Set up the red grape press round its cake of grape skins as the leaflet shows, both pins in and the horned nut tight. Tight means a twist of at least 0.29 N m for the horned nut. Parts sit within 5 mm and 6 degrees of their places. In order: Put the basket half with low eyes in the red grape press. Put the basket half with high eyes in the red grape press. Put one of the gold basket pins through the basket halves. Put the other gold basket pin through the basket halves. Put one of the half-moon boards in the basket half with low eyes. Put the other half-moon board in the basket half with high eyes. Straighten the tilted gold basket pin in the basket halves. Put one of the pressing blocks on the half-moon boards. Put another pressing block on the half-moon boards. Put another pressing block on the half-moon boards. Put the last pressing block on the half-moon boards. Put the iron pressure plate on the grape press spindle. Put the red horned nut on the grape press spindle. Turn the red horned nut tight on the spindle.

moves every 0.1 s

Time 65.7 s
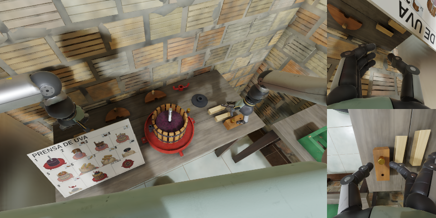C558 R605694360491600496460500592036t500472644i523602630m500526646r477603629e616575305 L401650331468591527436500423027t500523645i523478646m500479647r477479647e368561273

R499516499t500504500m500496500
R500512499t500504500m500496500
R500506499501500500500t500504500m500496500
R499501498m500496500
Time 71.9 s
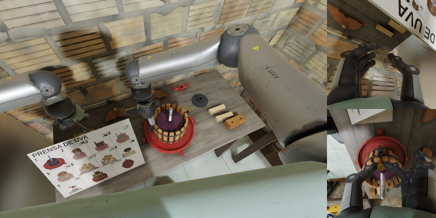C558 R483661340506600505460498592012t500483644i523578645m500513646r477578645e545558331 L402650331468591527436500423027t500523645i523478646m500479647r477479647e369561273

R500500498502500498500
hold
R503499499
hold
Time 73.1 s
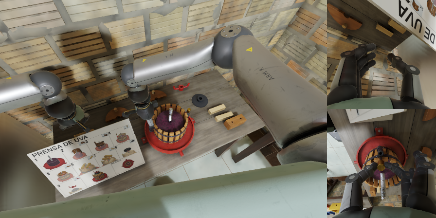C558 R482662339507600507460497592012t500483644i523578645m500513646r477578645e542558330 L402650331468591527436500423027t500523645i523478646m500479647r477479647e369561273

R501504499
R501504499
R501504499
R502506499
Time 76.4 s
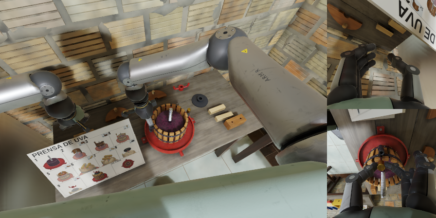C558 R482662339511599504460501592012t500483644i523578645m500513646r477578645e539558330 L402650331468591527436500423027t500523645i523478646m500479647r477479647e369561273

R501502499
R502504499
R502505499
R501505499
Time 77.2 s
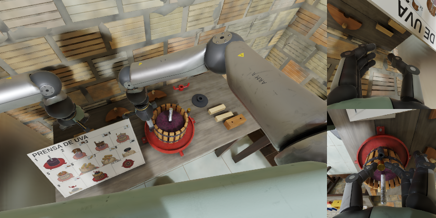C558 R482666339512599504460501592012t500483644i523578645m500513646r477578645e539561329 L402650331468591527436500423027t500523645i523478646m500479647r477479647e369561274

R501505498
R501504497
R502504496
R502504496
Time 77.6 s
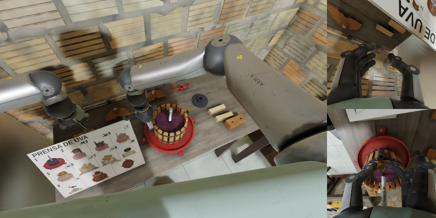C558 R482668338512599504460501592012t500483644i523578645m500513646r477578645e538563329 L402650331468591527436500423027t500523645i523478646m500479647r477479647e369561273

R501504497
R501505498500500500500
R501505498
R501505499
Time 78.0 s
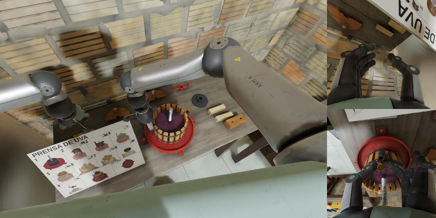C558 R482671338512599504460501592012t500483644i523578645m500513646r477578645e538564329 L402650331468591527436500423027t500523645i523478646m500479647r477479647e369561273

R501505499
R501505499
R501505500
R501506500
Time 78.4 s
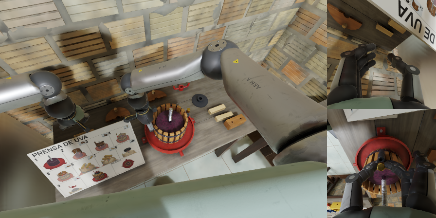C558 R482673339512599504460501592012t500483644i523578645m500513646r477578645e537565328 L402650331468591527436500423027t500523645i523478646m500479647r477479647e369561274

R501506500
R500505499
R500505499e495500499
R501504499e496500499
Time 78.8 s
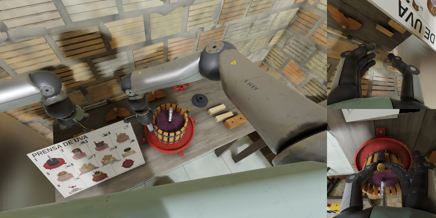C558 R482675339512599504460501592011t500483644i523578645m500513646r477578645e536566328 L402650331468591527436500423027t500523645i523478646m500479647r477479647e369561274

R501498499e500501500
Re500502500
hold
R502499499
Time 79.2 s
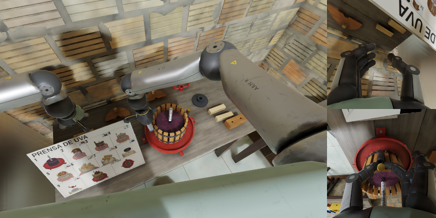C558 R482674339512599504460501592011t500483644i523578645m500513646r477578645e536566328 L402650331468591527436500423027t500523645i523478646m500479647r477479647e369561273

hold
hold
hold
R501501499
R501502499
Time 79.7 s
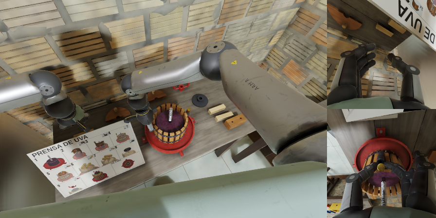C558 R482674339512599504460501592011t500483644i523578645m500513646r477578645e537566328 L402650331468591527436500423027t500523645i523478646m500479647r477479647e369561273

R502502499
R502503499
hold
hold
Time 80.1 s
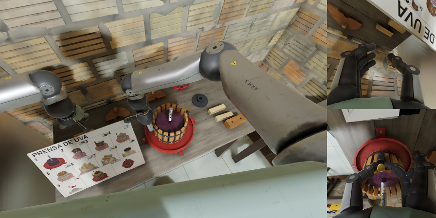C558 R482675339512599504460501592011t500484644i523578645m500513646r477578645e537567328 L402650331468591527436500423027t500523645i523478646m500479647r477479647e369561274

Rm500475488
hold
R501499499
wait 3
R501499499
hold
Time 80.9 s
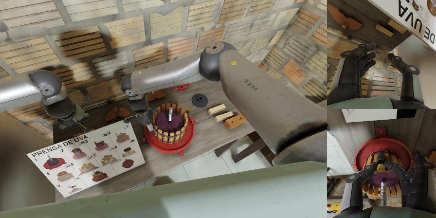C558 R482675339512599504460501592011t500484644i523578645m500512646r477578645e536567328 L402650331468591527436500423027t500523645i523478646m500479647r477479647e369561273

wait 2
Rt500515493m500478489
Rt500507497m500489496
Rt500499500m500499500
Rm500501500
Rt500499500
hold
Rt500498500m500501500
Rt500494500i500504498m500507500r500505498
Rt500489501i500514492m500512500r500514492
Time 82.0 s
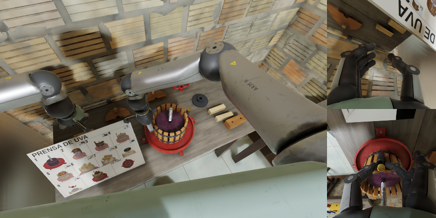C558 R482675339512599504460501592021t500479644i523580644m500518646r477580644e536567328 L402650331468591527436500423027t500523645i523478646m500479647r477479647e369561273

Rt500492501i500516491m500509500r500517491
Rt500496501i500515490r500516490
Ri500512491r500511492
Ri500508493
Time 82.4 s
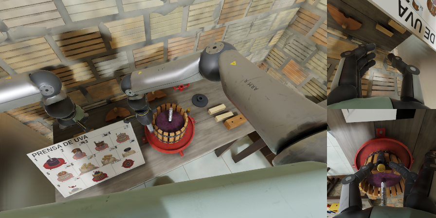C558 R482675339512599504460501592034t500473645i523598633m500525646r477598634e536567328 L402650331468591527436500423027t500523645i523478646m500479647r477479647e369561273

Ri500506495r500504496
hold
Rr500504496
Rr500507494
R502491499
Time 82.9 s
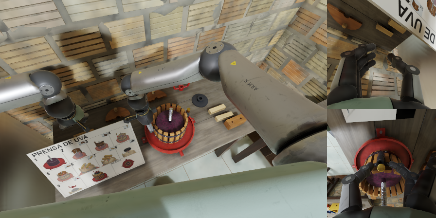C558 R482675339512599504460501592034t500473645i523603629m500525646r477598633e536567328 L402650331468591527436500423027t500523645i523478646m500479647r477479647e369561273

R503480499r500504496
R504468499500499500500
R506458499501497500500
R519461496502493500500e519465507
